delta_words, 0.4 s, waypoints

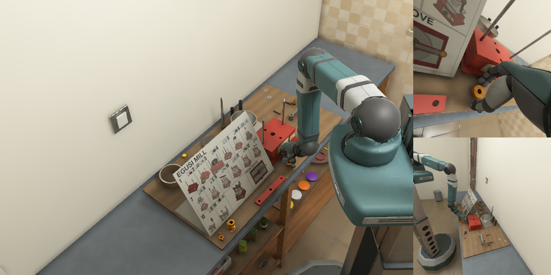R 244 1343 1152, 0 100 0, -26 0 97, 49, tips 15 15 124, 24 79 125, 6 78 125. Base. Camera 1378, -6 71 70, 100 8 0

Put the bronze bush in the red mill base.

R right 0 tipaway 0 close 11t501506500i500495500m500494500
